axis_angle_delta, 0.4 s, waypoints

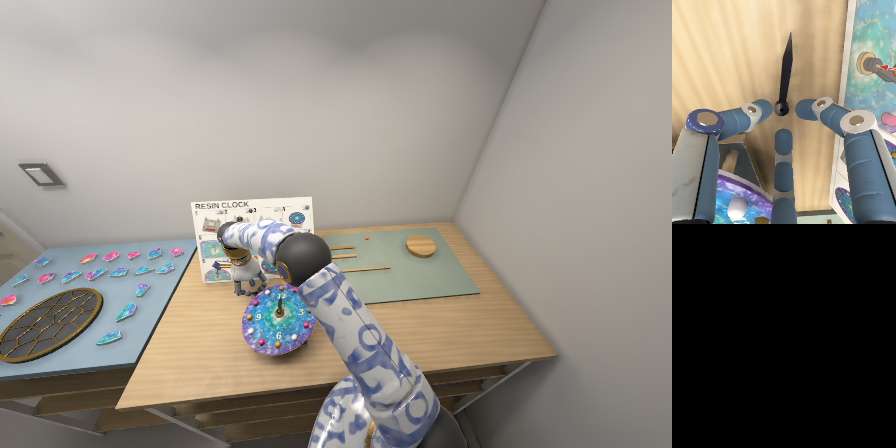R 512 382 35, 0 0 -100, 79 -61 0, 26, tips 0 -21 147, 18 10 147, -18 10 146. Base. Camera 25 142 704, 77 -8 -64, -10 -99 0

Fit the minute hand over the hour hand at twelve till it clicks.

position: -0.2 -0.1 -1.2; rotation: -0.02 0.02 -1.00 4.5; gripper: 1.7; thumb: 0.0 0.4 -0.2; index: -0.6 -0.4 -0.3; middle: 0.5 -0.3 -0.2
base: 0.0 0.0 0.0
